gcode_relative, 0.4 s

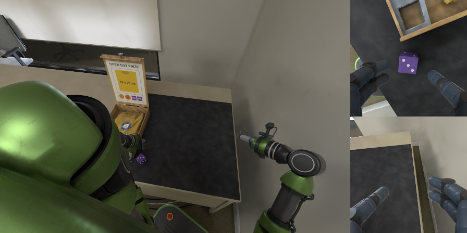R 563 -32 284, 69 33 -64, 43 -90 0, 62, tips 0 -40 145, 12 39 147, -12 39 147. L 255 404 94, 1 0 -100, 100 -3 1, 59, tips 0 39 145, 12 -37 146, -12 -38 146. Base. Head 35 52. Camera 94 44 842, 51 36 -78, 58 -81 0

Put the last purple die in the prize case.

T1 G91 G1 X0.0 Y0.0 Z0.0 A0.0 B0.0 C0.0 S62.1
T2 G91 G1 X-0.3 Y-2.4 Z-1.5 A0.0 B0.1 C-0.4 S60.1
